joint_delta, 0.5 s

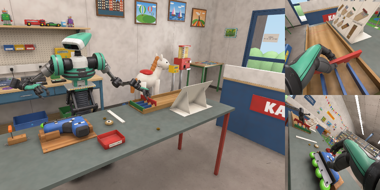R joints -18 54 38 105 123 -71 -63, 402 -370 242, 35 47 -81, 47 66 59, 33, tips 15 23 124, 24 71 125, 6 71 125, -10 40 66, -21 39 60. L joints 8 34 6 101 -6 -78 96, 510 507 86, 51 4 -86, -3 -100 -6, 7, tips 16 -34 125, 24 -57 126, 7 -56 125, -10 -43 56, -22 -42 51. Torso joints 339. Base. Camera 1839 -482 697, -78 54 -33, 56 83 2

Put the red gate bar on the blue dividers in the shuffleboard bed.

R499500503501500499501501t500500500m500500500r500500499l500500500 L512508510485547488489493t500487496i499505498m499508496r500500500l500500500 T499 B500500500
